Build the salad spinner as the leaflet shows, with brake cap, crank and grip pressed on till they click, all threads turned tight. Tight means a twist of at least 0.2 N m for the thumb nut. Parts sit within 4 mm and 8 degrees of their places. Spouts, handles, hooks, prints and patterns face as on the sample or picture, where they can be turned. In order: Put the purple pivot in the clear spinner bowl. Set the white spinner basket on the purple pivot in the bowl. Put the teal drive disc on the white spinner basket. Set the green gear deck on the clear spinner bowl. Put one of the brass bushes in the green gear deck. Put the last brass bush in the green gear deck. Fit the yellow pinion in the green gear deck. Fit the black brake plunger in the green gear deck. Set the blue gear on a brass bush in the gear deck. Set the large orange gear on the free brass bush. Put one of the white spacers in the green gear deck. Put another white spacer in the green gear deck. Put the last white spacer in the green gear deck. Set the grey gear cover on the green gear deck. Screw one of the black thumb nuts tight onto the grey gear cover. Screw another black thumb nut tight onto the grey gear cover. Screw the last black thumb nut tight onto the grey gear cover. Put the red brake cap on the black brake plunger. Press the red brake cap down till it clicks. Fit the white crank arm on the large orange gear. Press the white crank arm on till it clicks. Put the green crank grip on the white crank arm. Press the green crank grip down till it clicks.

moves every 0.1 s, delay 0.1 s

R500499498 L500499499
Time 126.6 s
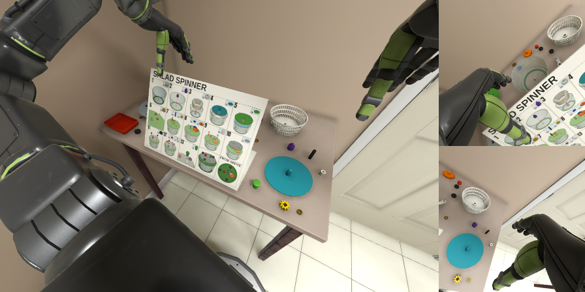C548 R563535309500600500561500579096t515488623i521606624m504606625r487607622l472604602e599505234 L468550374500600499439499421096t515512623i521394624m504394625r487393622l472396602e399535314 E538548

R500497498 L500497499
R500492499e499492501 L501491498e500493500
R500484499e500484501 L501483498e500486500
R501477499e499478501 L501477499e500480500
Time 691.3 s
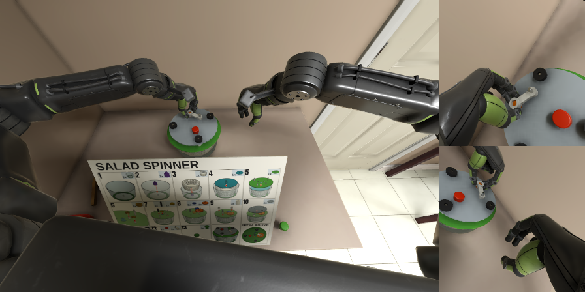C556 R523591336500600500457500590027t515526624i524568625m506568625r490541566l478539560e606548288 L473606355500600500453500412014t515468624i524439626m506440625r490460564l479461558e392554301 E509556

Li499507498r500500497l500500498
Lt501491498r500500497l500500498
hold
L501499499500503500500m500504499r500499497l500499498
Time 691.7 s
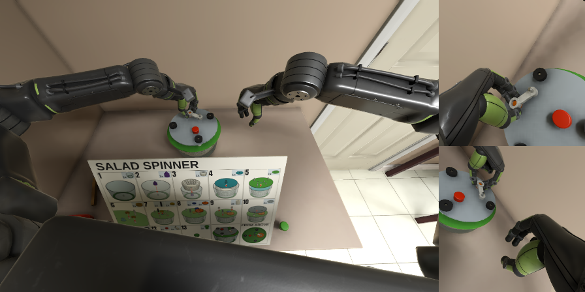C556 R523591336500600500457500590027t515526624i524568625m506568625r490541566l478539560e606548288 L473606355500600500453500412014t515469624i524439625m506440624r490460560l479460555e392554301 E509556

L501499499500513500500
L500499499500523500500t501489497r500499498l500499498
L500499499500530500500
L500499499500534500500t502489497r500499498l500499498e501498501
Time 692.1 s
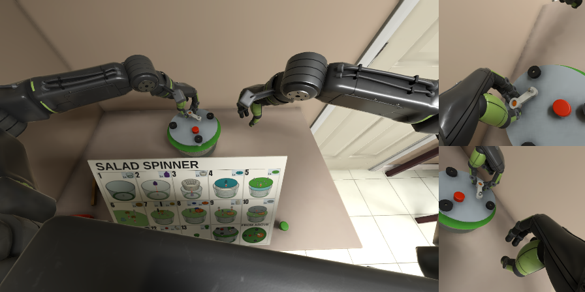C556 R523591336500600500457500590027t515526624i524568625m506568625r490541566l478539560e606548288 L473606355500600499433499426014t515469624i524440625m506440625r490459558l478459553e391554300 E509556

L500499499500535500500t502487496i498507498
L501499498501536500500t502486496i498508498m499505498r499499499
L501499498501536500500t502486496r499498499
L501499498500536500500t501486496i499509497
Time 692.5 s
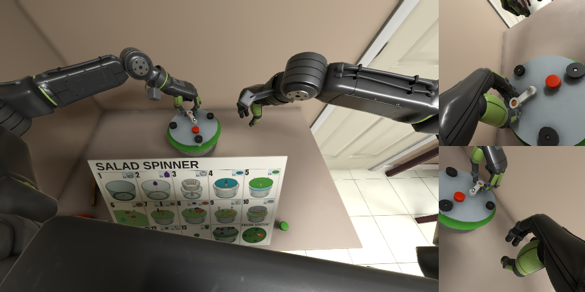C556 R523591336500600500457500590027t515526624i524568625m506568625r490541566l478539560e606548288 L473606355500600500405500468014t515468624i524439626m506441625r490458556l478458551e392554301 E509556

L501500498500536500500m500505498
L501500499500534500500
L500499499500530501500t501488496i498508497m500504498e522501516
L500499498500523501500t501486496i498509497m500505498
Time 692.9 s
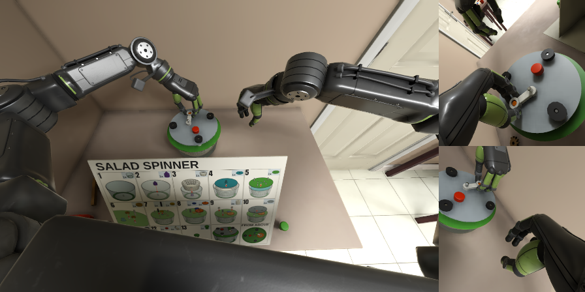C556 R523591336500600500457500590027t515526624i524568625m506568625r490541566l478539560e606547288 L473606355501600499402501519013t515468624i524439626m506441625r490457556l478458551e399558307 E509556

L500499498501512500500t501488496i499508497m500504498
Lt501490498i499506498m500503499
L500499499
hold
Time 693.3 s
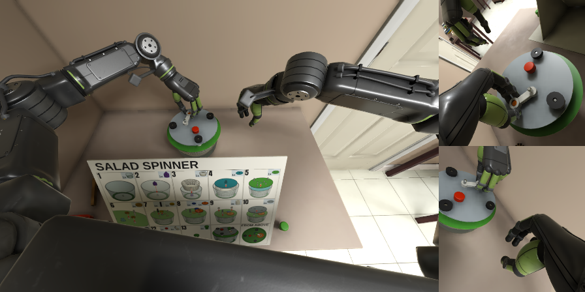C556 R523591336500600500457500590027t515526624i524568625m506568625r490541566l478539560e606547288 L473605355501600500406501534014t515469624i524440625m506441625r490457556l478458551e403558309 E509556

Lt501490497
hold
Lt501495498i500503499m500501499
Lt500500501i500501500m500501500
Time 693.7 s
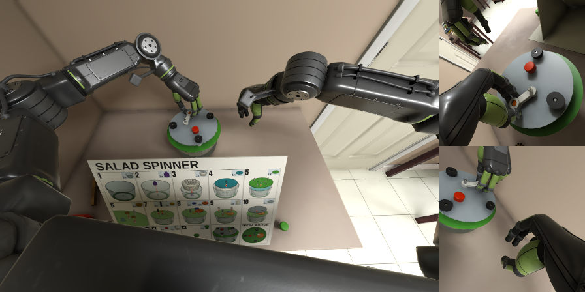C556 R523591336500600500457500590027t515526624i524568625m506568625r490541566l478539560e606547288 L473605355500600500406500534014t515469624i524439625m506440625r490457556l478458551e404558310 E509556

Lt500502500i500498500m500498500
Lt500504500i500496500m500496500
Lt500505500i500493500m500492500r500501502l500501501
Lt500504500r501503503l500500503
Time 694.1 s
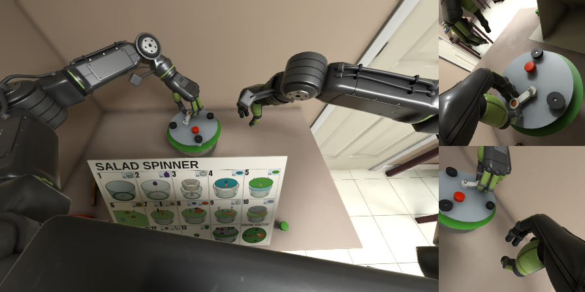C556 R523591336500600500457500590027t515526624i524568625m506568625r490541566l478539560e606547288 L473605355500600500406500534021t515472625i524436625m506437625r490457556l478458551e404558310 E509556

Lt500501500i500497500r500501505l500501503
Lr500501504l501502506
L500497499
L500492499r500500502
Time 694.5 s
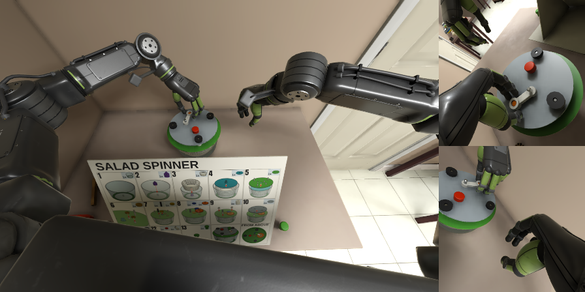C556 R523591336500600500457500590027t515526624i524568625m506568625r490541566l478539560e606547288 L473605355500600500406500534028t515475625i524432626m506432625r490459561l478461557e404558309 E509556

L498488500r500500502l500500502
L495488501r500500502
L491492502r500500502
L488496503r500500502
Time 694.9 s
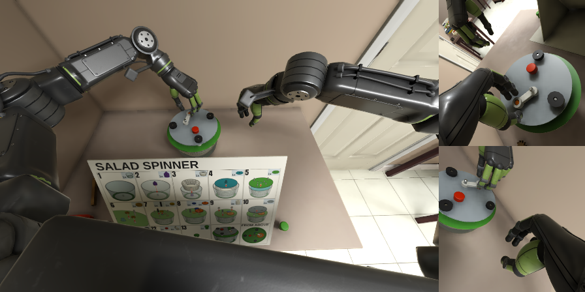C556 R523591336500600500457500590027t515526624i524568625m506568625r490541566l478539560e606547288 L471601356500600500406500534028t515474625i524432626m506432625r490459564l478461559e403556309 E509556

L490498502r500500502
L495499500l501500500
hold
hold
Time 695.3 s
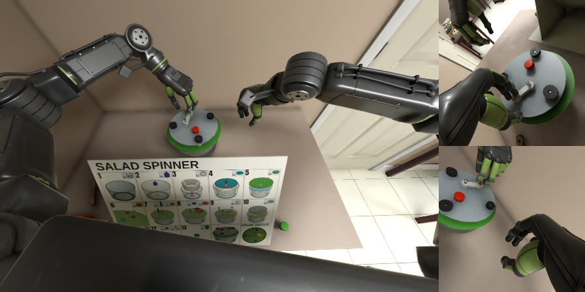C556 R523591336500600500457500590027t515526624i524568625m506568625r490541566l478539560e606547288 L468601357500600500406500534028t515474625i524432626m506432625r490459566l479461559e402556309 E509556

L501499499
L501500499500500501500
L501502499
L501504499
L501506499
L500508499
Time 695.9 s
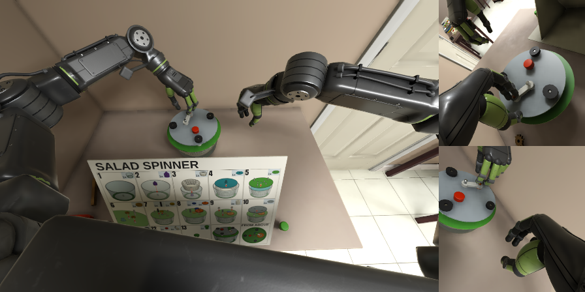C556 R523591336500600500457500590027t515526624i524568625m506568625r490541566l478539560e606547288 L468602357500600500406500534027t515474625i524432625m506432625r490459566l479461559e402556309 E509556

L500512500
L499515500m501499501
L499516500i499498501
L498517500i499496502
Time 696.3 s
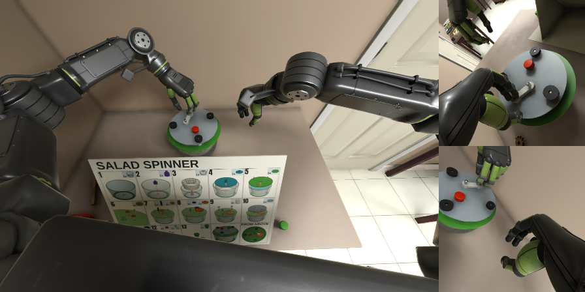C556 R523591337500600500457500590027t515526624i524568625m506568625r490541566l478539560e606548289 L469603358501600500406501534025t515474625i524435624m506434624r490459566l479461559e403557310 E509556

Lm500497502
R500500501 L497514501i500494503m500496503
L497509501i500493503m500495503
L497503501i500492502e500495501
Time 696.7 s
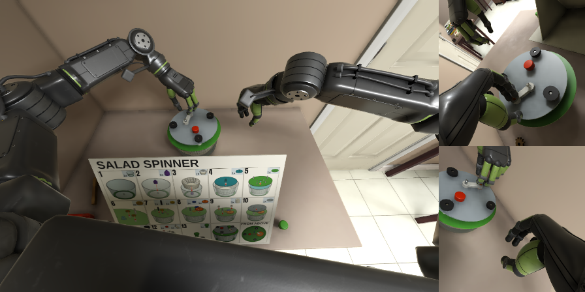C556 R523591337500600500457500590027t515526624i524568625m506568625r490541566l478539560e606548289 L469603358502600500406502534024t515474625i523436624m506434624r490459566l479461559e403558310 E509556

L498497500
L500494499i500494501
Li501498500
Li501503499m500501499
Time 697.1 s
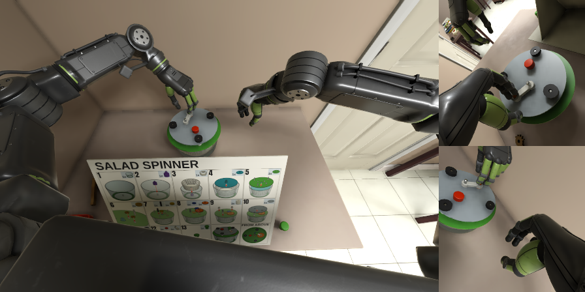C556 R523591337500600500457500590027t515526624i524568625m506568625r490541566l478539560e606547288 L468601357500600499406500534030t515474625i523428626m506430627r490459566l479461559e403555309 E509556

Li500504499m500502499
L500498499m500502499
hold
hold
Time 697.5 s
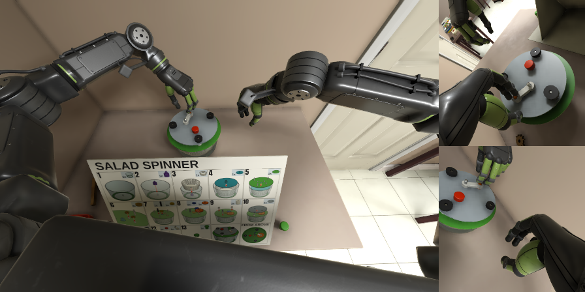C556 R523591336500600500457500590027t515526624i524568625m506568625r490541566l478539560e606547288 L468601357500600500406500534028t515474625i524432625m506432626r490459566l479461559e402555309 E509556

L500499499
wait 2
R503497497500497500500t500495500i500505500m500505500 L500494499
R507495496500494499500 L498489499500499500500
R513493494501490499500 L492481501500497500500
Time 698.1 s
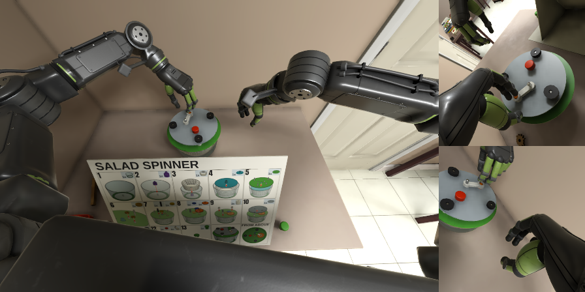C556 R524590336500600500454500589032t515523624i524571625m506570625r490541566l478539560e607547287 L468599357500600500406500533027t515474625i523432625m506432626r490459566l479461559e402555309 E509556

R517492491501486499500 L484476502500495500500
R520492489501483499500 L472477505500492500500
R522494488501483499500 L462482507500489500500
R522497487501483499500e519500478 L456488509500487500500e482494486
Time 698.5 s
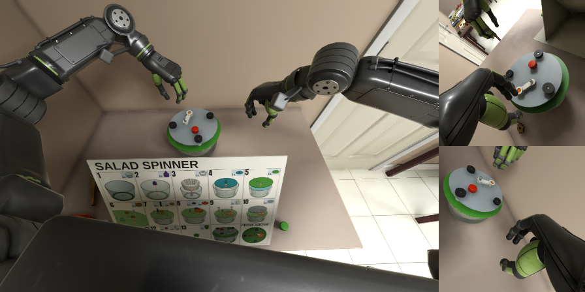C556 R531588332502600502436500577037t515521624i524573625m506573625r490541566l478539560e613547281 L458591359500600500403500524027t515474625i523432625m506432626r490459566l479461559e398552307 E509556

R521499487502483499500 L454491509500487500500e483494486
R521500488502483499500 L453495509500487500500e485496488
R522502487501483498500 L453498509500487500500e488500489
R521501487501483499500 L454499510500487500500e489499491
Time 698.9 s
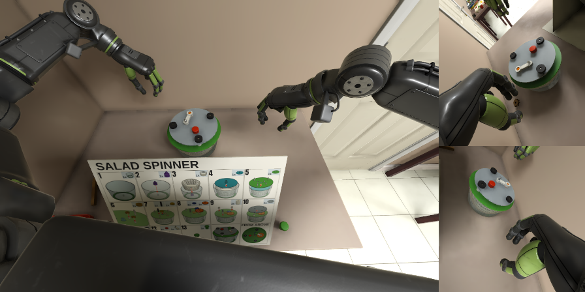C556 R541588327503600505419499559037t515521624i524573625m506573625r490541566l478539560e621548271 L438588364500600500400500505027t515474625i523432625m506432626r490459566l479461559e391550300 E509556

R521502487501483499500 L454501510500487501500
R521503487502483499500 L456504509500487501500
R521504486502483499500 L460507508500488500500
R521504485502482499500 L470507505500491500500
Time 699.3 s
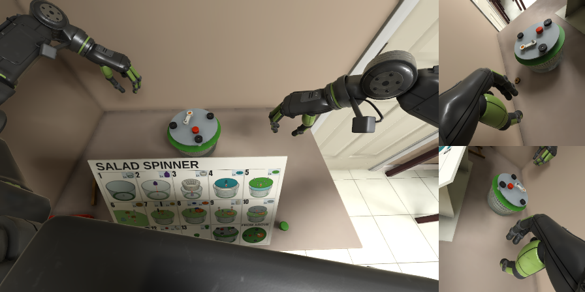C556 R550589322503600508407500536037t515521624i524573625m506573625r490541566l478539560e626550263 L419590369500600499401500485027t515474625i523432625m506432626r490459566l479461559e387550296 E509556

R521504484502482499500 L482505503500495501500
R521505483501482500500 L492503501500497501500
R520505483502482500500
R518506482502482500500
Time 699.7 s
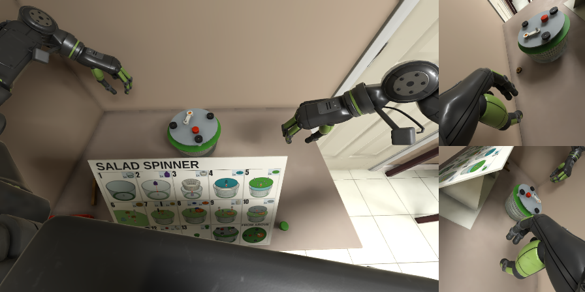C556 R558592316501599511401499510037t515521624i524573625m506573625r490541566l478539560e629553255 L411592370500600499403500478027t515474625i523432625m506432626r490459566l479461559e386551295 E509556

R516507481502482500500
R513507479502482500500
R510508477502482500500
R506508477501482500500
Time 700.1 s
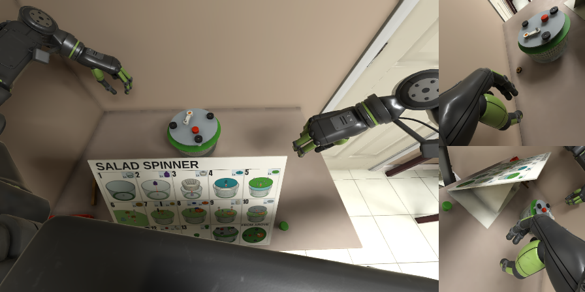C556 R564595307497599514401499484037t515521624i524573625m506573625r490541566l478539560e631554249 L411592370500600499403500478027t515474625i523432625m506432626r490459566l479461559e386551295 E509556

R501508477501482500500
R497509477502482500500e502499495
R495509477502482501500
R493509477501482501500
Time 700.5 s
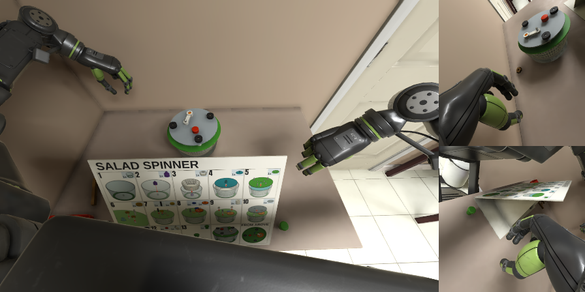C556 R564599298493598516409500458037t515521624i524573625m506573625r490541566l478539560e632554245 L411592370500600499403500478027t515474625i523432625m506432626r490459566l479461559e386551295 E509556

R493510476501482501500
R493511477502483501500
R493511478502483501500
R493511479501482501500
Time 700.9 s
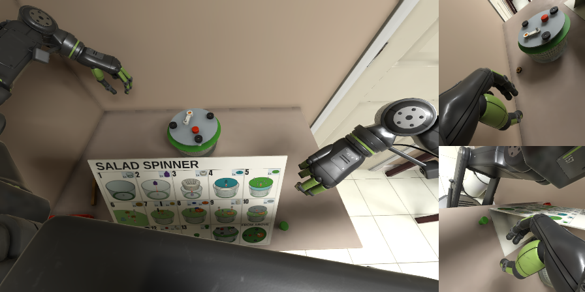C556 R560604288487598515424500435037t515521624i524573625m506573625r490541566l478539560e632556245 L411592370500600499403500478027t515474625i523432625m506432626r490459566l479461559e386551295 E509556

R492512479501482502500
R492513480501482502500
R492514480501482501500
R492514480501482501500
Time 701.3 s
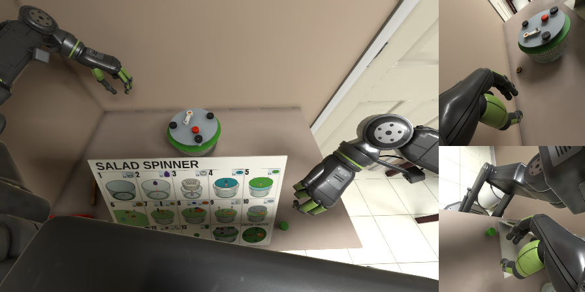C556 R557609280481597513444500417037t515521624i524573625m506573625r490541566l478539560e631559247 L411592370500600499403500478027t515474625i523432625m506432626r490459566l479461559e386551295 E509556

R493515481501482502500
R493516483501482502500
R493517483500483502500e494508513
R494517485500483502500
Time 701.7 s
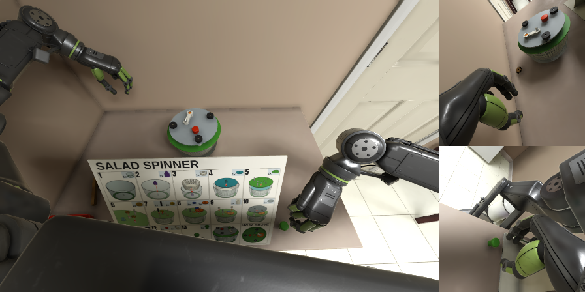C556 R553616272476597508468500405037t515521624i524573625m506573625r490541566l478539560e630563251 L411592370500600499403500478027t515474625i523432625m506432626r490459566l479461559e386551295 E509556

R495517488500484502500
R496513491500488501500
R498508494501493501500
R499504496
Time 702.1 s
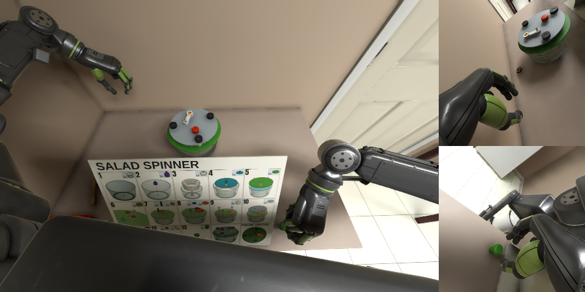C556 R551623267473596503488500401037t515521624i524573625m506573625r490541566l478539560e627567256 L411592370500600499403500478027t515474625i523432625m506432626r490459566l479461559e386551295 E509556

R500501498500499500500
L501498499
R501499500
hold
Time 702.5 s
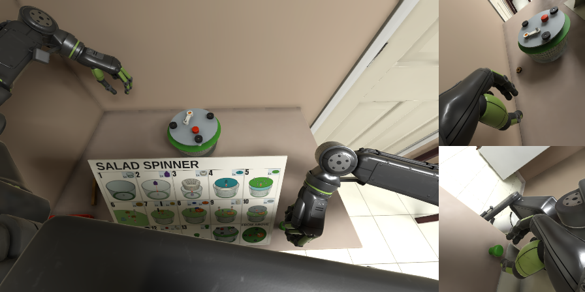C556 R551624267472596502490500400037t515521624i524573625m506573625r490541566l478539560e627568257 L411592370500600499403500478027t515474625i523432625m506432626r490459566l479461559e386551295 E509556

hold
R500505498
R499511497
R498517497
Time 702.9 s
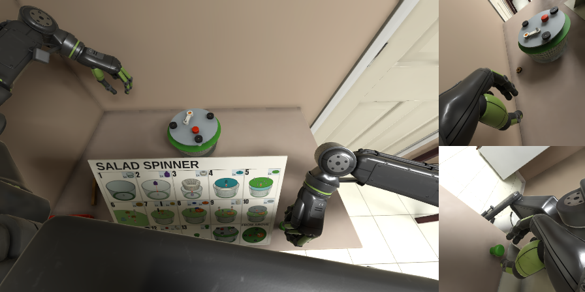C556 R550625267473596502490500400037t515521624i524573625m506573625r490541566l478539560e627568257 L412592370500600499403500478027t515474625i523432625m506432626r490459566l479461559e386551295 E509556

R499520498
R500515498
R500508499
hold
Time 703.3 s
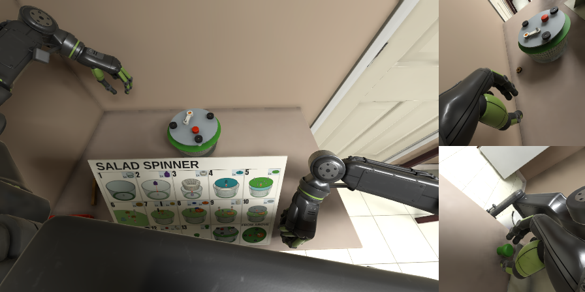C556 R550632266473596502490500400037t515521624i524573625m506573625r490541566l478539560e625571257 L412592370500600499403500478027t515474625i523432625m506432626r490459566l479461559e386551295 E509556

hold
hold
Rt500505500i500495500m500495500
hold
Rt500505500i500495500m500495500
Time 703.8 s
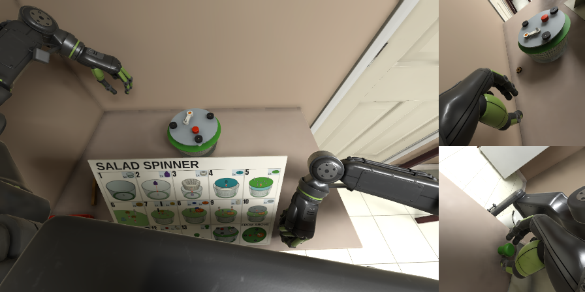C556 R550633266473596502490500400032t515523624i524570625m506570625r490541566l478539560e625572257 L412592370500600499403500478027t515474625i523432625m506432626r490459566l479461559e386551295 E509556

Rt500504500i500495500m500495500
Rt500503500i500495500m500495500
Rt500503500i500495500m500495500
Rt500504500i500495500m500495500
